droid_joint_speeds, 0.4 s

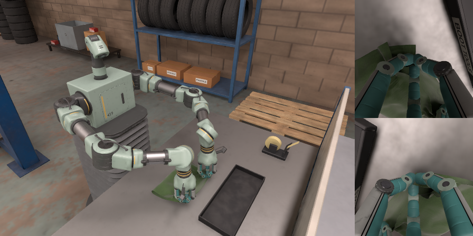R joints 87 16 -98 66 -121 93 23, 626 -102 31, 8 0 -100, -100 1 -8, 0, tips 0 -4 147, 6 6 146, -9 4 146. L joints 85 13 -92 63 -127 98 21, 627 75 30, 8 0 -100, 100 0 8, 0, tips 0 5 148, 6 -4 149, -11 -5 147. Torso joints 309. Base. Camera 984 -627 854, -51 67 -54, 80 60 -1

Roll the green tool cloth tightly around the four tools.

[0.04, 0.04, 0.01, 0.11, -0.02, 0.02, 0.05, 0.67, 0.000, 0.000, 0.000, 0.000, 0.000, 0.000, 0.000, 0.000, 0.000, 0.02, 0.03, 0.05, 0.09, -0.04, 0.06, 0.02, 0.64, 0.000, -0.050, -0.049, -0.054, 0.029, -0.078, 0.057, 0.032, -0.071, -0.001, 0.000, 0.000, 0.000]
